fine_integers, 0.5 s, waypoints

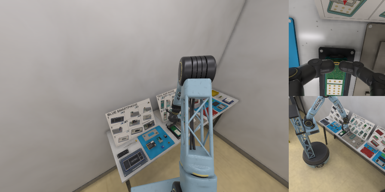R 602 -184 846, 0 0 -100, 38 -92 0, 7, tips 0 -16 158, 30 122 159, 0 14 160, -30 120 162. Base. Camera 28 189 1635, 82 -13 -56, -16 -99 0
60232,-18357,84595,30803,6144,58,673,0,-1642,15797,3034,12234,15921,0,1361,16008,-3034,11956,16158,0,0,0

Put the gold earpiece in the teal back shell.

60263,-18397,84286,30806,6142,67,496,0,-1605,15699,3034,12267,15898,0,1300,15920,-3034,12144,15998,17,-1,1
